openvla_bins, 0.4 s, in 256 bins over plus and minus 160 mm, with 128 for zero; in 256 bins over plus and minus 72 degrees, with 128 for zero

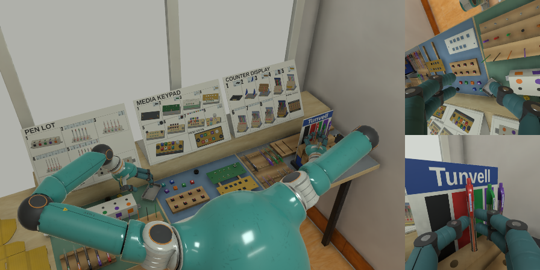R 520 1 1719, 22 -64 74, 97 15 -17, 6, tips 0 -13 145, 12 11 147, -12 11 146. L -224 188 1395, 44 53 73, -88 41 24, 50, tips 0 34 145, 12 -33 147, -12 -32 146. Base. Camera 1259, 0 -78 -63

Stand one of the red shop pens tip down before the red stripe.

128 134 131 128 128 128 0 128 128 128 128 128 128 128 128 128 128 128 128 128 128 128 101 128 128 128 128 128 128 128 128 128 128 128 128
